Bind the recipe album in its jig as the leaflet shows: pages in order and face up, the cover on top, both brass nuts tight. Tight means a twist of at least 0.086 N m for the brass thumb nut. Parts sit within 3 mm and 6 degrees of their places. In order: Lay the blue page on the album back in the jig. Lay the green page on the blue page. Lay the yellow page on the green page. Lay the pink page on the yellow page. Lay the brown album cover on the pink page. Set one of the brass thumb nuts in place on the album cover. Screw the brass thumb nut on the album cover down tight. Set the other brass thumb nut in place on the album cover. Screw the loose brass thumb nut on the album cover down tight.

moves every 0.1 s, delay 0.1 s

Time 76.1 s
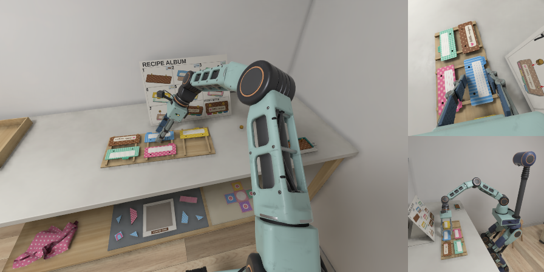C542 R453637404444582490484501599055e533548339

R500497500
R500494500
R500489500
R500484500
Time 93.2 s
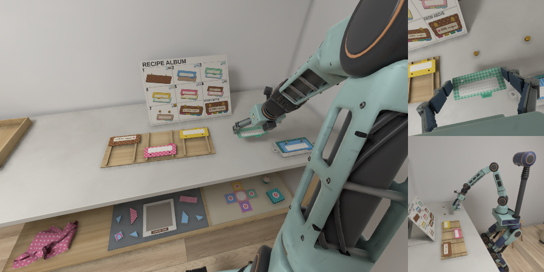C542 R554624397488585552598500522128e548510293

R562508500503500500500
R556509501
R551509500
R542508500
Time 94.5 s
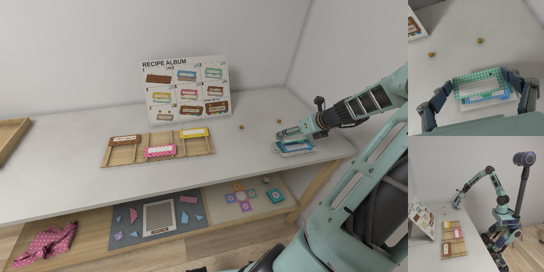C542 R596632397488582556598500522128e573520295

hold
hold
R503502497
R507504494500500501500
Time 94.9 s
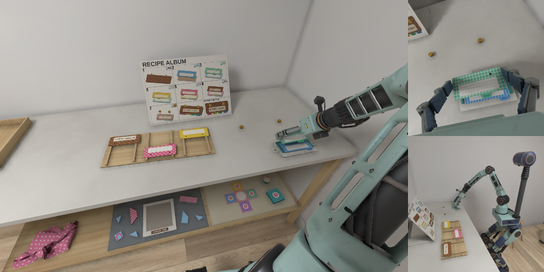C542 R596632397487582556597499523128e573520295

R510506493
R510508493
R506509495
R503508497
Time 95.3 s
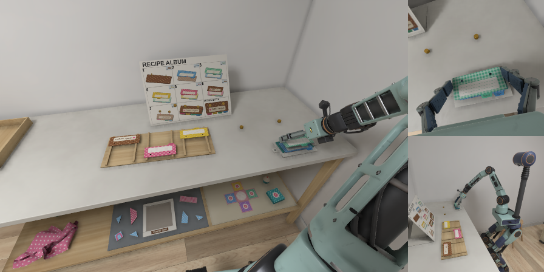C542 R600634394486582556597500523128e576521294

R501507499
R500505500
hold
hold
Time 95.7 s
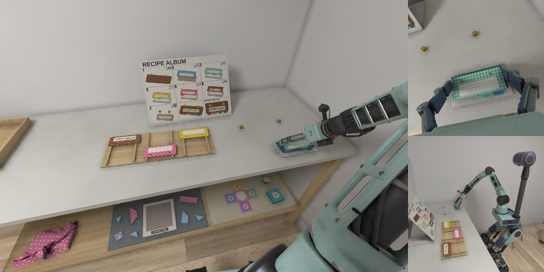C542 R600637393486582556597500523128e578523295

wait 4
R500501500
R500502500
R500503500
hold
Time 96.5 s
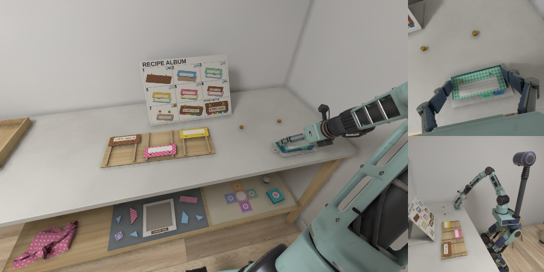C542 R600638393487582556597500523128e579523295

R500501500
R500501500
hold
hold
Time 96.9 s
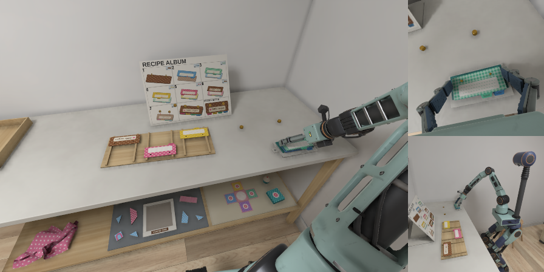C542 R600638393487582556597500523128e579523295

R500502500
R500504500500500500510
hold
hold
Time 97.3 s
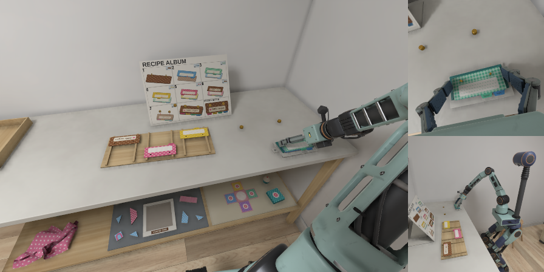C542 R600640393487582556597500523133e580524295

hold
R500499500
R500493500
R498486500500500500497
R489476501500498500500
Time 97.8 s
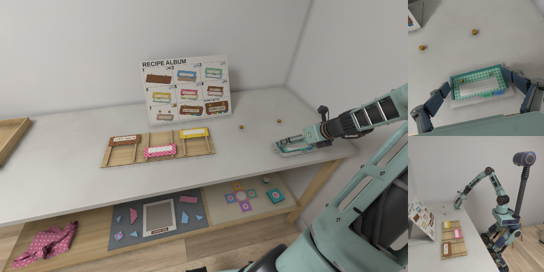C542 R600638393486582556597500523138e579523295

R478469504500495500479
R460470507499488500500
R447475509499480500468
R440480510500475500500
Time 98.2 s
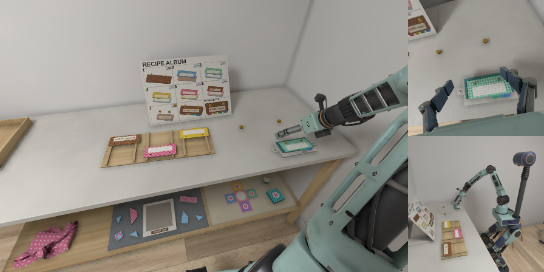C542 R590626395481582554595500532118e571518293

R438484509500472501475
R437487510500471501500
R437489510500471500476
R436491510501471500500
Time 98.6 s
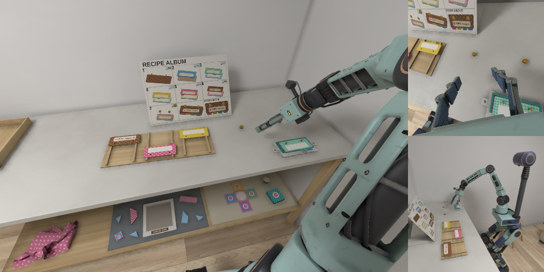C542 R564619399462582542574501567080e567517297

R437494510501471501500
R437499510500471501500
R437503510500471501500
R436508510500471501500
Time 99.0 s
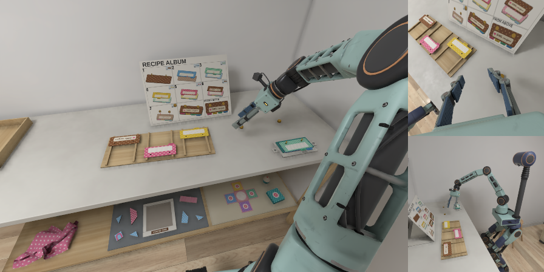C542 R536616403447582522539500592068e565523308

R438512509501472500500
R442514509501476500500
R447514508501480501500
R457514507500487501500
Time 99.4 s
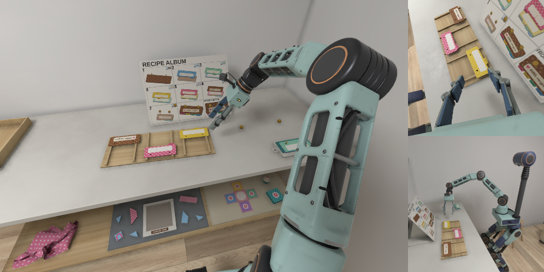C542 R509621407443582498497501600068e559536326

R467512506500493500500
R479508504
R488505502
R495502501
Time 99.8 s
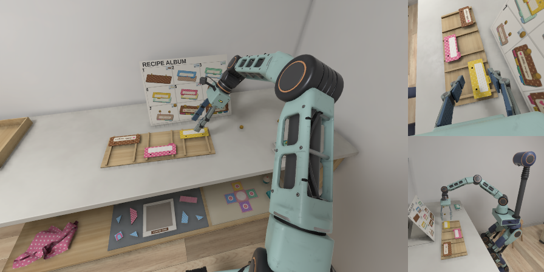C542 R494626410444582490483501599068e551544334

hold
hold
hold
R500500500
hold
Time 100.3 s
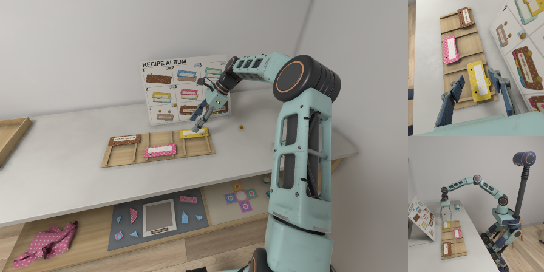C542 R492627410444582490484500599068e551544335

hold
R498505499
R495510498
R493515498
R494518499
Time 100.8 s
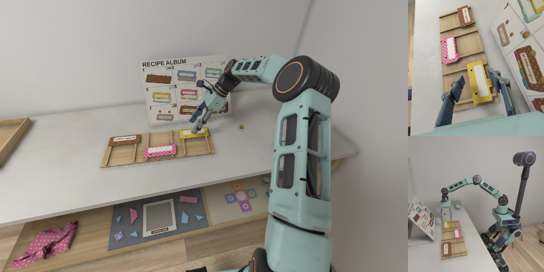C542 R491630409444582490484500599068e551544335

R496517499
R498513500
R499508500
R500505500
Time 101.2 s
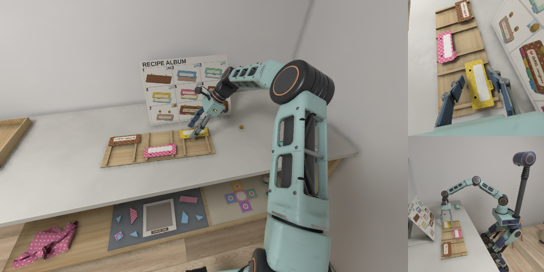C542 R489636409444582490484501599068e551547337

hold
hold
R500500500500500500483
hold
hold
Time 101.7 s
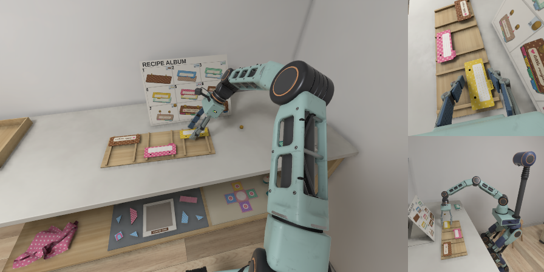C542 R489637409444582490484500599068e551547337

hold
R500500500500500500493
hold
hold
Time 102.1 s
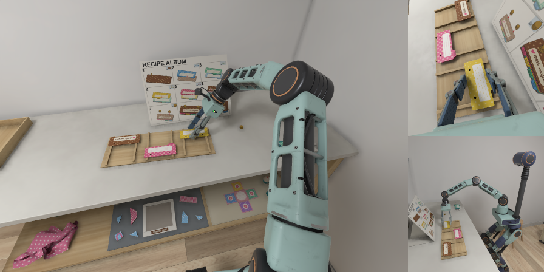C542 R489637409444582490484501599055e551547337

R500498500
R500494500
R500488500
R500484500
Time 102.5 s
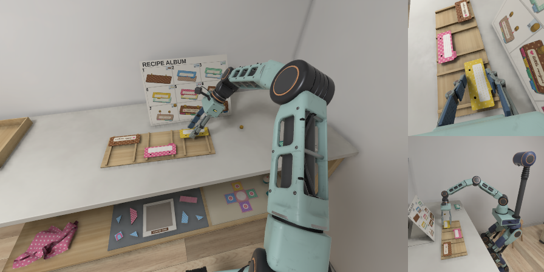C542 R489636409444582490484500599055e551547337

R500483500
R500486500
R500492500
hold
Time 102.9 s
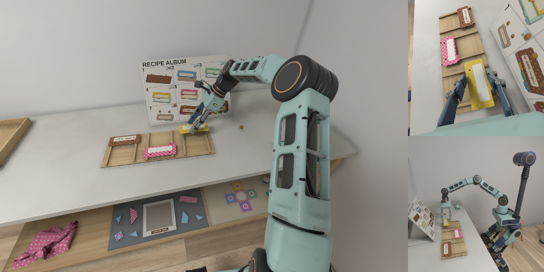C542 R489629409444582491484500599055e550544335

hold
hold
R506499499
R514497498500502500500
R526495495500507500500
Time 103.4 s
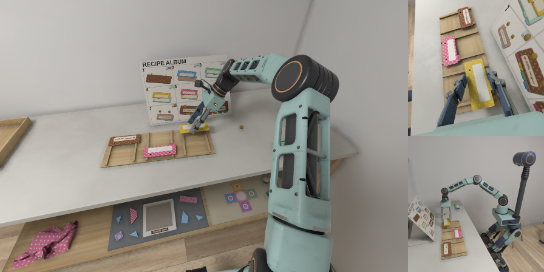C542 R490629409444582490484501599055e551544335

R537493493500514500500
R542492493500522499500
R543492493500529498500
R539493493499531496500e498463461
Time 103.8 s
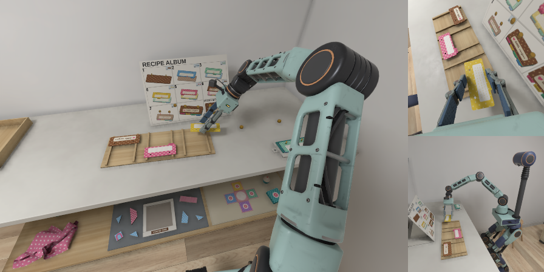C542 R504626407443582503505500600055e558534325

R537495493498532495500
R536496494497532495500
R536496494496531495500
R536496494496532495500
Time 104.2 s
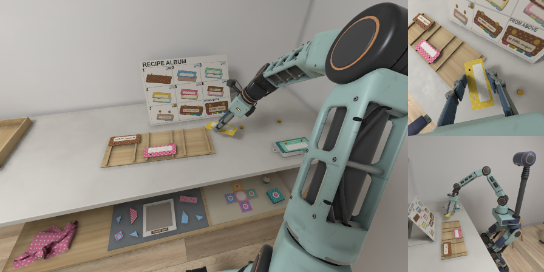C542 R521623404455585527551500586055e556520309

R535496494496532495500
R536496494496532497500
R536497494496532498500
R536498494497532499500
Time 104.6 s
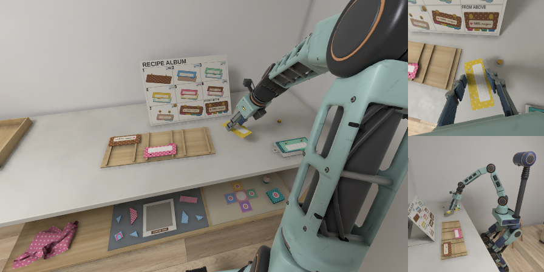C542 R537621401477589538586500552055e547512299

R536498494499532499500
R536499493500533499500
R536500493501533500500
R536501494503533499500
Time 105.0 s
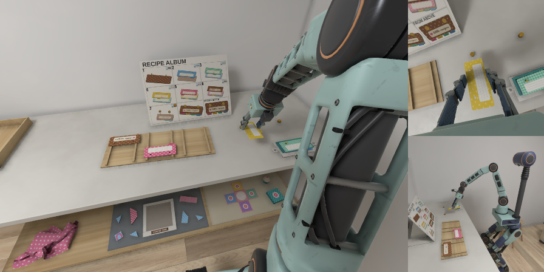C542 R553621398498590543600500505055e541510295

R536503493504533499500
R535504493505533498500
R536506493504533497500
R535508494504532496500
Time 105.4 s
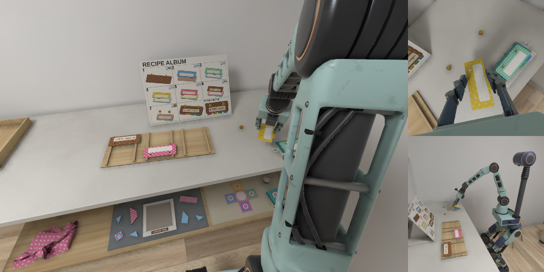C542 R569621395520588544590500457055e533509296

R536508494504533496500
R537508493503533496500
R537508492501532496500
R540510492501531497500
